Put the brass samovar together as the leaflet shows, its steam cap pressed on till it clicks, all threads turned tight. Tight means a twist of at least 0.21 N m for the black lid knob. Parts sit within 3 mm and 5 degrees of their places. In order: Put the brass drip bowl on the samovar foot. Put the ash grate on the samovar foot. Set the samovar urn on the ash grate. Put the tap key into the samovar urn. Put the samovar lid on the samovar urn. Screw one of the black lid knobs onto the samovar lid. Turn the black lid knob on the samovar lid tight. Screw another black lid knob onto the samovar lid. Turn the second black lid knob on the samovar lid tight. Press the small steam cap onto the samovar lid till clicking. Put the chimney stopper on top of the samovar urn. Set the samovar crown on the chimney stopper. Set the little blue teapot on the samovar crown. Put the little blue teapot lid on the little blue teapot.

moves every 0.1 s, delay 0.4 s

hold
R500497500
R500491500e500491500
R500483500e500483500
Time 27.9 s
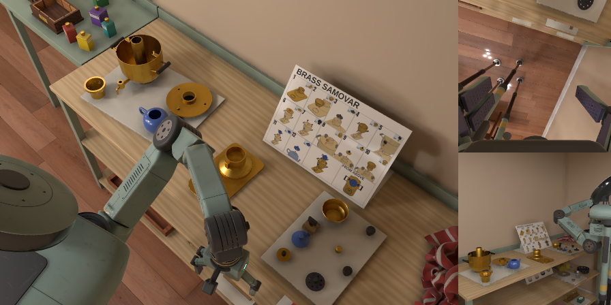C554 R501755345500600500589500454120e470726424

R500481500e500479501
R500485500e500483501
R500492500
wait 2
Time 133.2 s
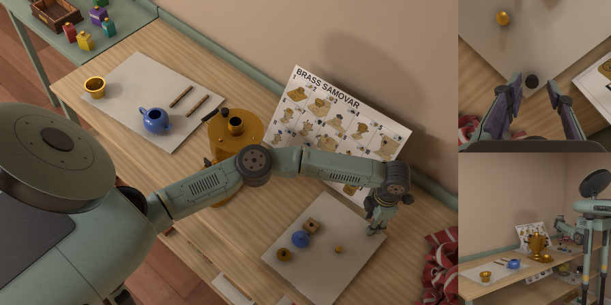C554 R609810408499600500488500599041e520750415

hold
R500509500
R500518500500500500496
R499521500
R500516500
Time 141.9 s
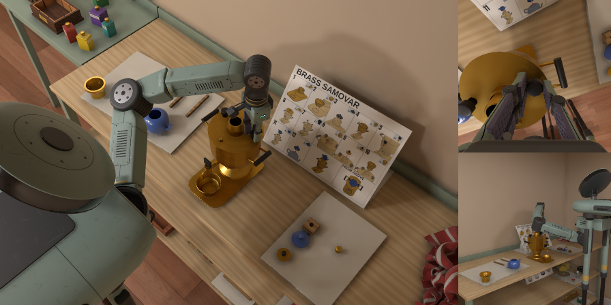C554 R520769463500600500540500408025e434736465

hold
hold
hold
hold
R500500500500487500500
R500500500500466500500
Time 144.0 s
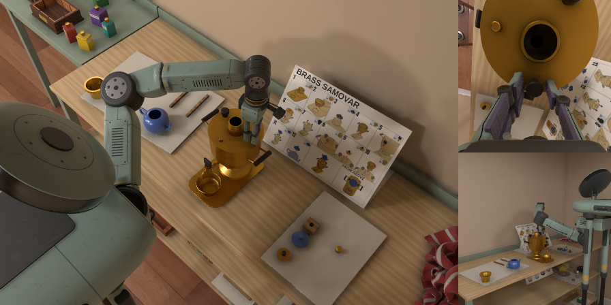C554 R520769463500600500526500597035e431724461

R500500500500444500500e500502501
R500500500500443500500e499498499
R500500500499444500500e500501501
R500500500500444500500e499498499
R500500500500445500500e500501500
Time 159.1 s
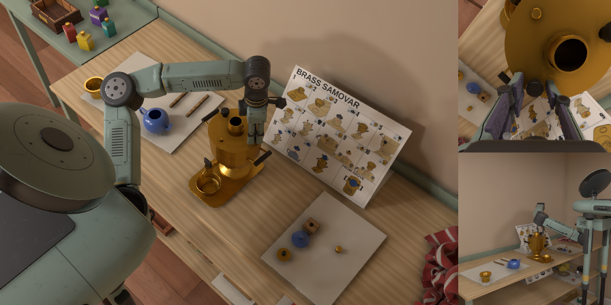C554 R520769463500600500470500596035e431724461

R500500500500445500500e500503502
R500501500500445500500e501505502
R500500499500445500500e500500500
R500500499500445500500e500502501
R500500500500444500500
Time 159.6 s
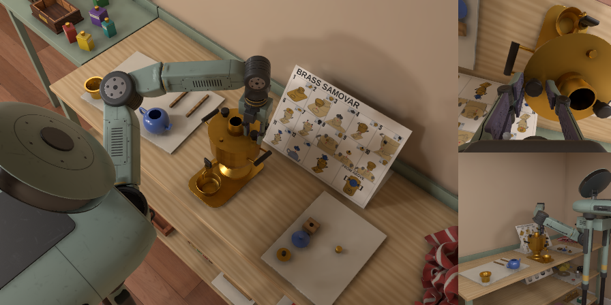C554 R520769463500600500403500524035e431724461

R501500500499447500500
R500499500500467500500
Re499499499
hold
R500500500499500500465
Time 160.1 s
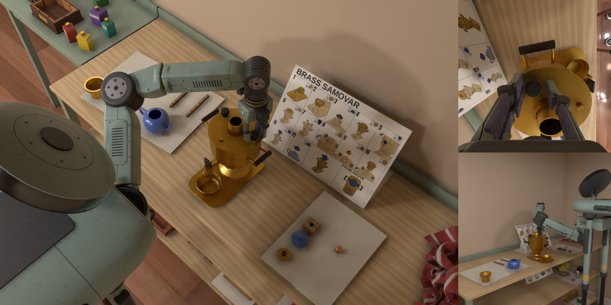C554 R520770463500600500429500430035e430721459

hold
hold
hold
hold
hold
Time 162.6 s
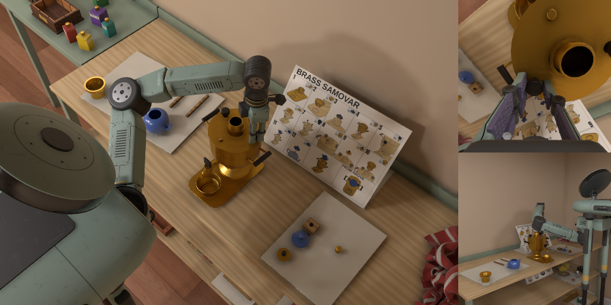C554 R520769462500600500482500598025e433733464

R499501501501555500500
R499501501501555500500e498497499
R499501501501557500500
R499501501501555500500e499499500
R499501501500556500500e499497499
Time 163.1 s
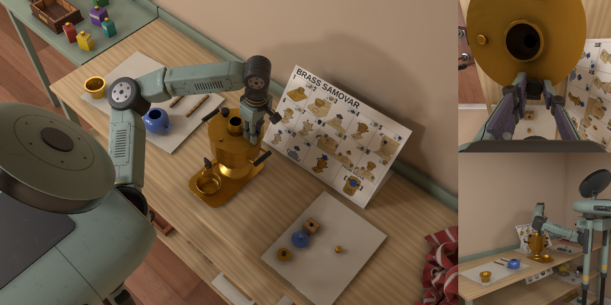C554 R520769462500600500581500558025e433734465

R499501500500556500500e499500500
R499501500500555500500e499500500
R500501501500555500500
R500500501500552500500e502509503
R500500501500533500500
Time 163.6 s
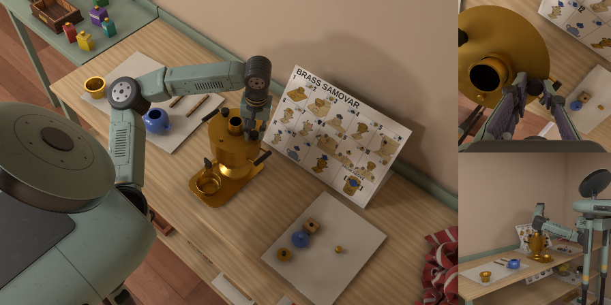C554 R520769462500600500592500460025e433733464

R500500500500512500500
hold
hold
R500500500500500500510
hold
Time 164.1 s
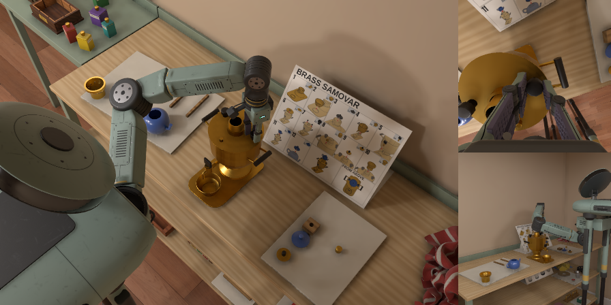C554 R520769463500600500535500406025e434735465

hold
hold
R500500500500496500500
R500500500500477500500
R500500500500456500500
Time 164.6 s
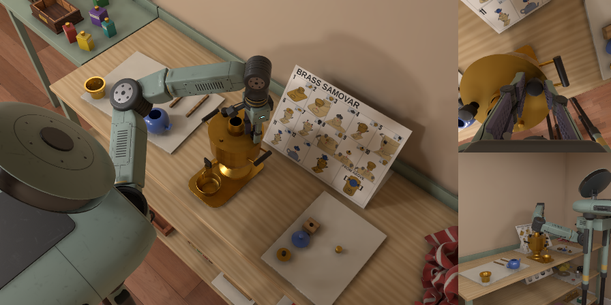C554 R520769463500600500535500406035e434735465

R500500500500447500500
R500500500500445500500
R500500501500445499500
R500500500500444499500
R500500500500444500500e497487494
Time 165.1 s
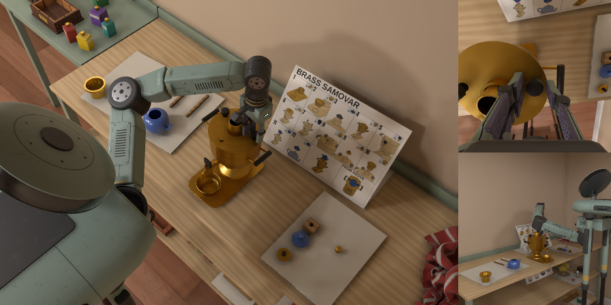C554 R520769462500600500578500437035e433731464

R500500500499444500500e499493497
R500500501499444500500e499500500
R500500500500444500500e499500500
R500500500500445500500e500501500
R500500500500445500500e499500500
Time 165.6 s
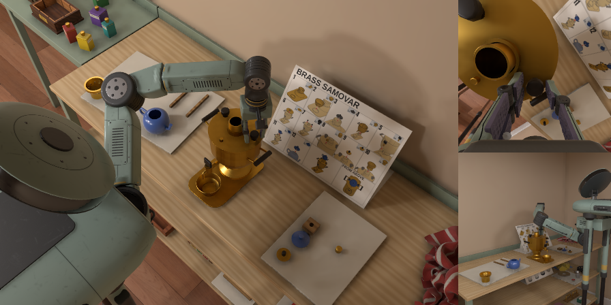C554 R520769463500600500597500523035e431725461

R500500500500444500500e499502501
R500500500500445500500e499499500
R500500500500445500500e499500500
R499500500500445500500e499499499
R500500500500444500500e500501500
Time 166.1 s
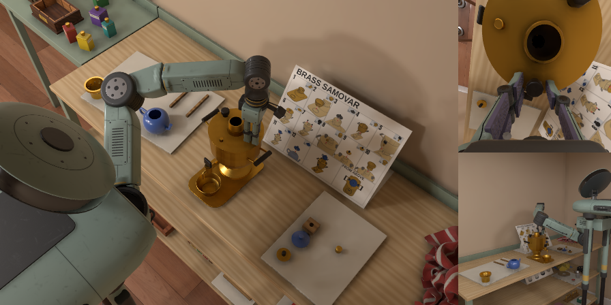C554 R520769463500600500520500598035e431724461

R500500500500444500500e500500500
R500500500500445500500e500501501
R499500500500444500500e499499500
R500500500499444500500e500501500
R500500500499445500500e500499499
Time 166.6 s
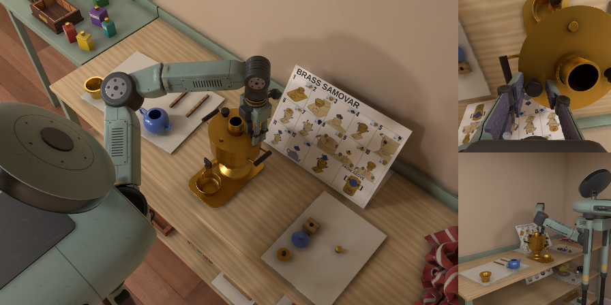C554 R520769463500600500434500576035e431724461

R500500499500443500500e500501500
R500500499500443500500e500499500
R500500500500445500500e500501501
R500500500500449500500e500500500
R500500500500467500500
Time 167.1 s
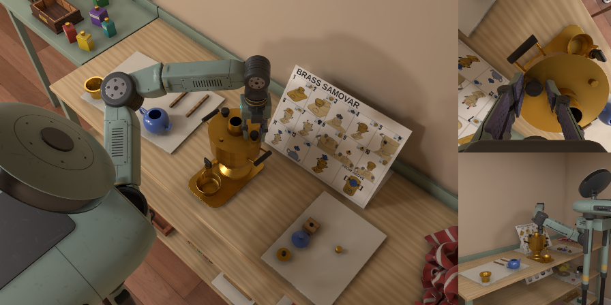C554 R520769463500600500404500472035e431724461

R500500500500488500500
hold
R500500500500500500465
hold
hold
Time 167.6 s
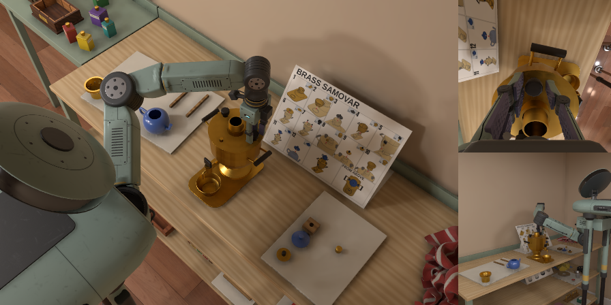C554 R520769463500600500444500417035e430724461

hold
hold
hold
hold
hold
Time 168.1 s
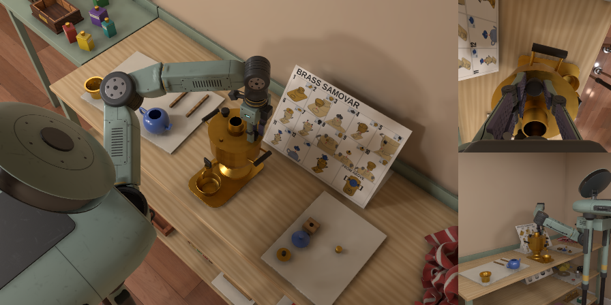C554 R520769463500600500445500417026e430723460

R500500500500504500500
R500500500500523500500
R500500500500544500500
R500500500500555500500e505521509
R500500500500557500500
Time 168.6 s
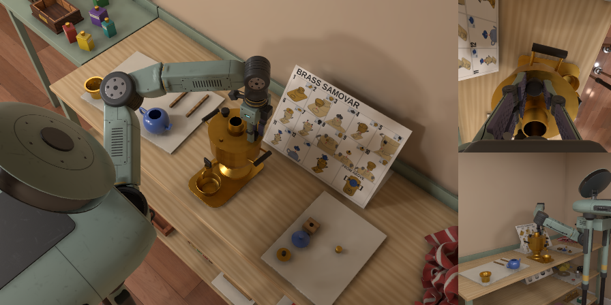C554 R520769463500600500443500418025e430724461

R500500500500556500500
R499500500500556500500e501505502
R499500500500557500500
R499500500500557500500e498497499
R500500501501556500500
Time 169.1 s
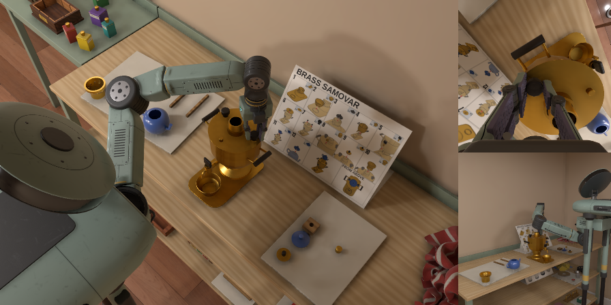C554 R520770463500600500400500496025e433733464

R500500501501555500500e499497499
R500500501500556500500e499497499
R499500501500556500500e500500500
R499500501501556500500e500500500
R499500501501556500500e501503501
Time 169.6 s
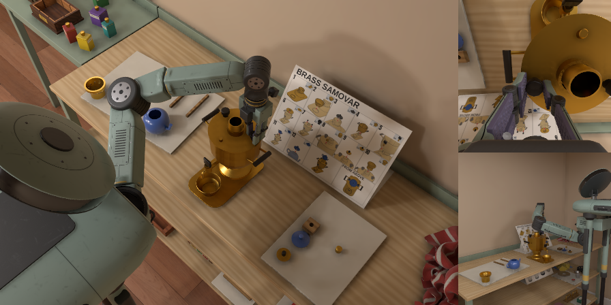C554 R520770463501600500438500579025e433733465

R499500501501557500500e499497499
R500500500501557500500e500498499
R500500500501556500500e500498499
R500500501501557500500e500499500
R499500501501556500500e500502501
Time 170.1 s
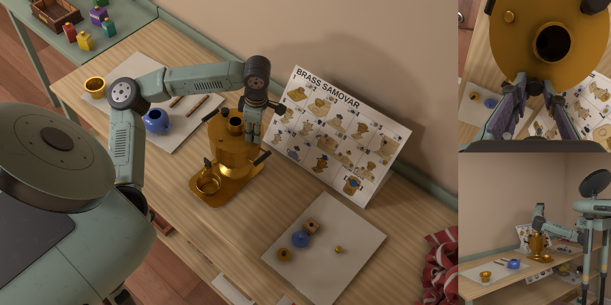C554 R520769463501600499536500593025e433734465

R499500500501556500500e498500500
R500500500500556500500e500501500
R500500500500553500500e498497499
R500500500500541500500e498497499
R500500500500528499500
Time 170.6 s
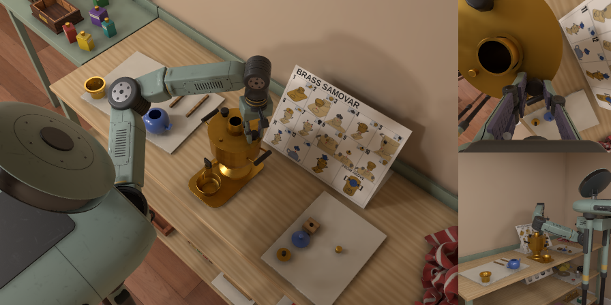C554 R520770463500600500600500506025e433733465

R500500500500520499500
R500500500500516500500
R500500500500512500500
R500500500500510499500
R500500501500506499500
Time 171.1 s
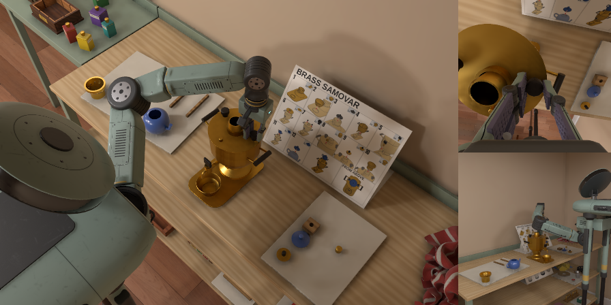C554 R520770462500600500582500442025e433733465

R500500501500503500500
R500500500500502500500
R500500500500502500500
R500500501500503500500
hold
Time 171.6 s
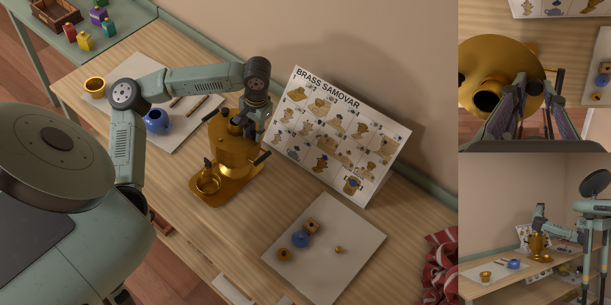C554 R520770462500600500573500432025e433735465

hold
R501500502500497500500
R502500504500494500500
R502500503500494500500
hold
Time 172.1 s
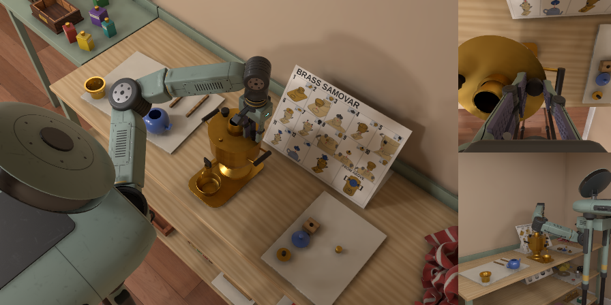C554 R520770462500600500572500430025e433735465

hold
hold
R500500501500500500510
hold
hold
hold
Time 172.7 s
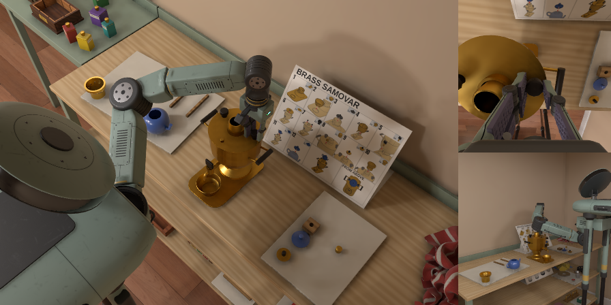C554 R520770463500600500576500435025e434734465

hold
hold
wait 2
R500495499
R500487499
R500480500
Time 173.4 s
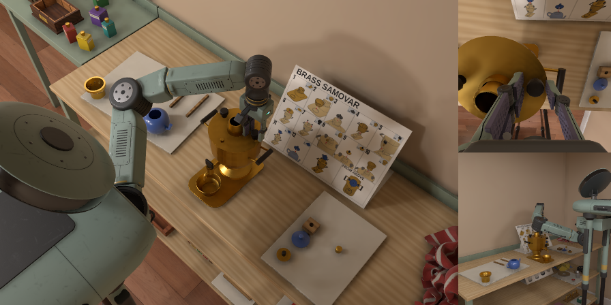C554 R520770464500600500576500435035e434734465

R499474500
R500474500
R500480500
R500488500
hold
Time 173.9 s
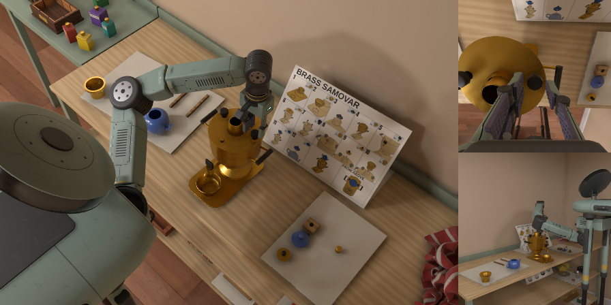C554 R520762463500600500576500435035e435731464

R500499500
hold
hold
B499502500
B496509500
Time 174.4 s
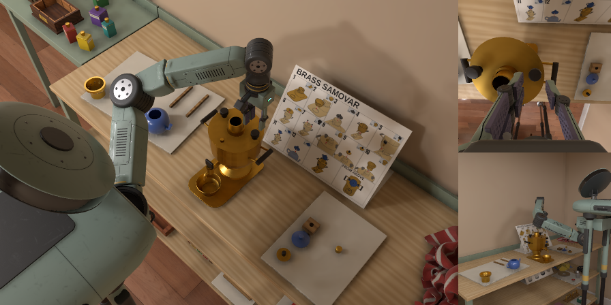C554 R520756464500600500576500435035e436728463

B492519500
B488527500
B486532500
B485534500
B486532501
B488527501
B492518500
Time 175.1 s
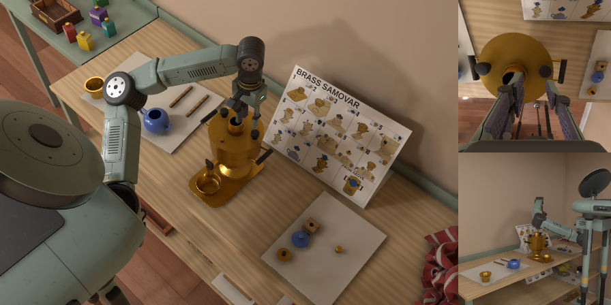C554 R511756467500600500576500435035e425728466

B496508500
hold
hold
hold
hold
